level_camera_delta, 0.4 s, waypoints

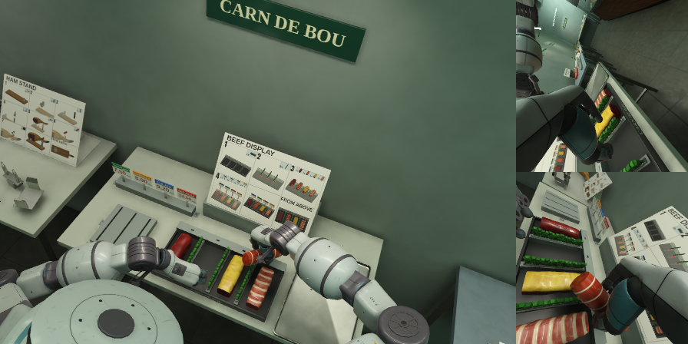R 163 1356 810, 14 99 -3, -52 10 85, 39, tips 22 27 153, 30 85 154, 5 86 154. L -77 1356 719, 21 84 50, -93 1 37, 30, tips 22 -23 153, 22 -93 155, 8 -54 93. Base. Camera 1492, 8 75 66, 99 -11 0

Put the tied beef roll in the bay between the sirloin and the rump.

R349492508491447519485t500509499i500493499m500498499 L500500500500500500501t500500500i500500500m500500500 B500500500
